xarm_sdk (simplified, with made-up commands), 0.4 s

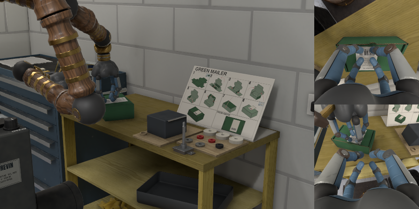R 447 -19 124, 82 -26 -50, -55 -56 -61, 30, tips 0 -25 178, 25 0 179, 0 25 179, -25 0 179. L 610 -8 86, 7 -1 -100, -20 98 -2, 33, tips 0 26 179, 26 0 178, -1 -27 179, -28 0 179. Base. Camera -746 -1324 573, 77 58 -27, 60 -80 0
right.set_servo_cartesian([446.8, -18.5, 124.0, -129.3, -37.6, -81.2])
right.set_gripper_position(132)
right.move_thumb(0.0, -24.8, 178.4)
right.move_index(24.8, -0.2, 179.0)
right.move_middle(-0.1, 25.1, 178.8)
right.move_ring(-24.8, 0.0, 178.9)
left.set_servo_cartesian([609.7, -7.9, 86.0, -178.9, 3.8, -168.4])
left.set_gripper_position(145)
left.move_thumb(0.0, 26.2, 178.9)
left.move_index(25.9, -0.4, 178.0)
left.move_middle(-0.6, -26.6, 178.6)
left.move_ring(-28.1, 0.1, 179.2)
base.move(0.0, 0.0, 0.0)

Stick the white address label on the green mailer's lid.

right.set_servo_cartesian([447.8, -18.5, 123.6, -129.4, -37.6, -81.3])
right.set_gripper_position(134)
right.move_thumb(0.0, -24.3, 178.4)
right.move_index(24.1, -0.2, 178.5)
right.move_middle(0.0, 25.0, 178.8)
right.move_ring(-25.1, -0.5, 178.6)
left.set_servo_cartesian([610.3, -7.7, 105.6, -178.8, 4.2, -168.3])
left.set_gripper_position(162)
left.move_thumb(0.0, 28.1, 179.7)
left.move_index(29.0, 0.5, 180.9)
left.move_middle(-0.8, -29.0, 180.2)
left.move_ring(-27.9, 0.2, 179.1)
base.move(0.1, 0.0, 0.0)
